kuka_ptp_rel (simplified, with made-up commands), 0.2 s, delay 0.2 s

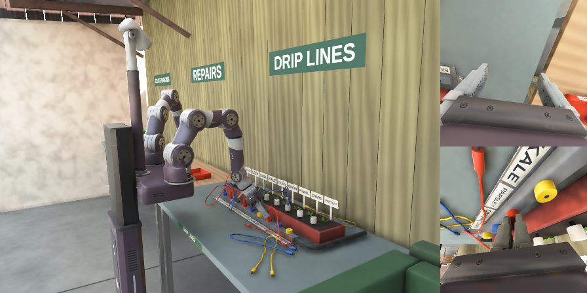R joints -3 28 51 95 56 -33 -8, 445 -266 60, 39 -43 -81, 72 69 -1, 11. L joints 43 25 21 107 0 27 -43, 324 433 155, 0 0 -100, 0 100 0, 94. Torso joints 773. Base. Camera -391 -1460 636, 45 88 -17, 89 -46 -4

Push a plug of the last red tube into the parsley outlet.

R: PTP_REL {A1 0.23, A2 0.25, A3 -0.03, A4 -0.22, A5 -0.15, A6 0.10, A7 -0.10}
R: GRIP(32.0)
L: PTP_REL {A1 -0.05, A2 0.01, A3 0.01, A4 -0.01, A5 -0.03, A6 -0.01, A7 0.08}
